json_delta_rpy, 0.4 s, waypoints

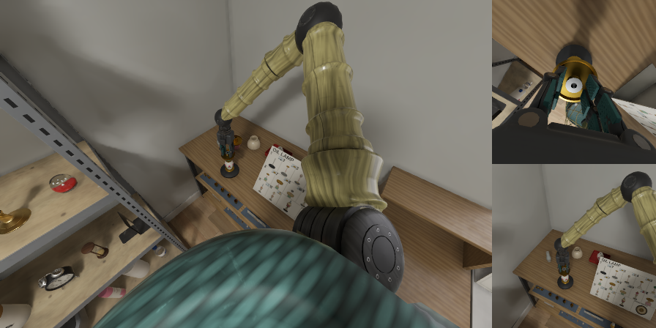R 712 -389 185, 0 0 -100, -83 -56 0, 37. Base. Head -39 50. Camera 111 -49 877, 50 -40 -76, -62 -78 0

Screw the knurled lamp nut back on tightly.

{"arm": {"position": {"x": -0.1, "y": 0.3, "z": 0.2}, "rotation": {"roll": 0.3, "pitch": 0.0, "yaw": -16.6}, "grip": 0.15}, "head": {"pan": 0.1, "tilt": -0.1}}
